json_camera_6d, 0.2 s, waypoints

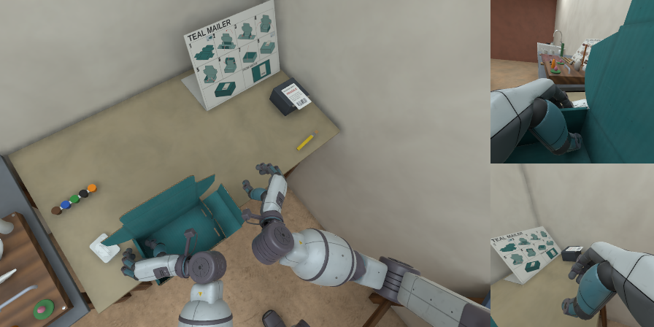R 30 43 870, -50 -30 81, 71 -68 19, 44, tips 21 26 153, 30 90 155, 6 90 155. L -327 266 839, -60 -19 78, 76 -43 48, 38, tips 21 -29 153, 30 -87 154, 6 -87 155. Base. Camera 950, 16 -40 -90
{"right": {"position": [0.030, 0.043, 0.870], "rotation": [-0.493, -0.671, -0.553, 0.711, -0.678, 0.188], "gripper": 0.044, "thumb": [0.021, 0.026, 0.153], "index": [0.030, 0.090, 0.155], "middle": [0.006, 0.090, 0.155]}, "left": {"position": [-0.327, 0.266, 0.839], "rotation": [-0.236, -0.884, -0.404, 0.765, -0.425, 0.484], "gripper": 0.038, "thumb": [0.021, -0.029, 0.153], "index": [0.030, -0.087, 0.154], "middle": [0.006, -0.087, 0.155]}, "base": [0.000, 0.000, 0.000]}

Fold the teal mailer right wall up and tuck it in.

{"right": {"position": [0.030, 0.042, 0.870], "rotation": [-0.488, -0.676, -0.552, 0.719, -0.670, 0.185], "gripper": 0.044, "thumb": [0.020, 0.025, 0.153], "index": [0.030, 0.090, 0.155], "middle": [0.006, 0.090, 0.155]}, "left": {"position": [-0.327, 0.265, 0.839], "rotation": [-0.233, -0.885, -0.403, 0.768, -0.422, 0.482], "gripper": 0.027, "thumb": [0.021, -0.034, 0.153], "index": [0.030, -0.081, 0.154], "middle": [0.006, -0.081, 0.155]}, "base": [0.000, 0.000, 0.000]}
